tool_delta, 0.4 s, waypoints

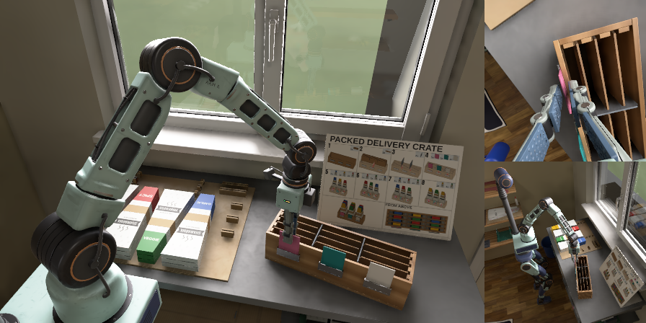R 126 711 718, 0 100 1, 46 0 89, 14. Base. Camera 846, 0 55 84, 100 1 0

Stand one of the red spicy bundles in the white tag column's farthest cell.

R516500458500495505500 B500500500
